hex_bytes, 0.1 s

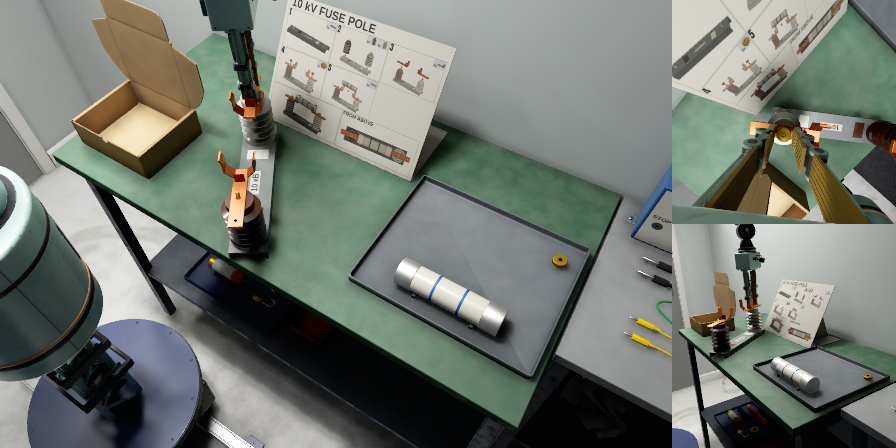R -209 735 947, 0 100 0, 0 0 -100, 34. Base. Camera 918, -2 80 60, 100 3 0

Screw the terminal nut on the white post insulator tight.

7FF7FE7F98008017F2CE3800800800
